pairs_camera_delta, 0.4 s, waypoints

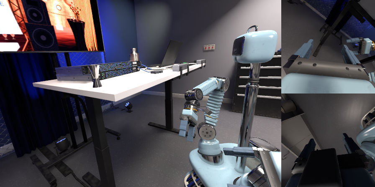R 221 209 614, -30 89 -34, 59 45 67, 94. L 261 218 369, -81 19 56, 36 -60 71, 94. Camera 1024, -8 -96 -26

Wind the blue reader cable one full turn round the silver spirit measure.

R: position x=-7 y=-93 z=-25 rotation rx=+0.0 ry=+0.1 rz=+0.0 | L: position x=-8 y=-93 z=-26
